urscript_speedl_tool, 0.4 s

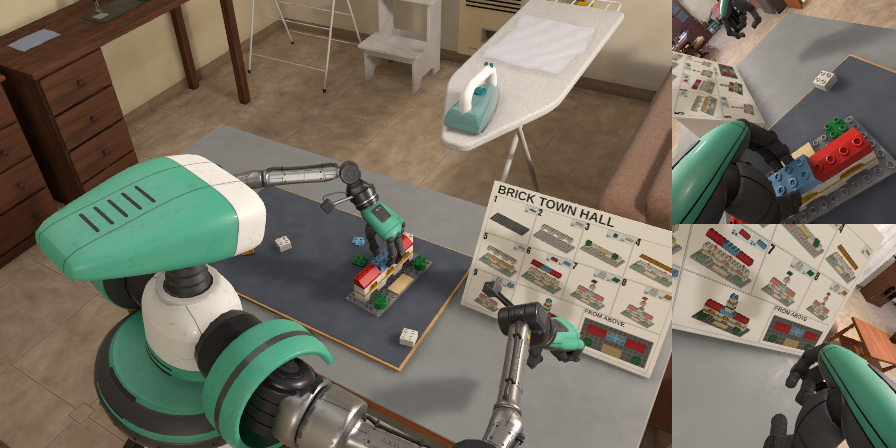R 332 1045 806, 0 100 1, 88 -1 48, 19, tips 17 23 106, 17 70 108, 6 43 74, -10 40 66, -21 39 60. L 31 1063 1139, 0 100 -1, -75 0 67, 25, tips 15 -26 124, 23 -67 125, 6 -66 125, -10 -43 56, -22 -42 51. Base. Camera 1148, -5 64 77, 100 8 0

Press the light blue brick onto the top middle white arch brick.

speedl(in_tool([0.000, 0.000, 0.000, 0.00, 0.00, 0.00]), a=5) # right
rq_move(205) # right
set_thumb([0.000, 0.000, 0.000]) # right
set_index([0.000, 0.000, 0.000]) # right
set_middle([0.000, 0.000, 0.000]) # right
set_ring([0.000, 0.000, 0.000]) # right
set_little([0.000, 0.000, 0.000]) # right
speedl(in_tool([-0.001, 0.000, 0.024, 0.00, 0.00, 0.00]), a=5) # left
rq_move(227) # left
set_thumb([0.004, 0.000, 0.000]) # left
set_index([0.000, 0.000, 0.000]) # left
set_middle([0.000, 0.000, 0.000]) # left
set_ring([0.000, 0.000, 0.000]) # left
set_little([0.000, 0.000, 0.000]) # left
set_base([0.000, 0.000, 0.000])
